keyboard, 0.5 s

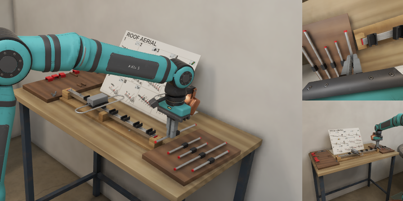R 124 668 1174, 1 100 0, -69 1 72, 6. Camera 731, 3 42 91, 100 -8 0

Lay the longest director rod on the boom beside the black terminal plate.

> a98 r44 w54 q2 x6
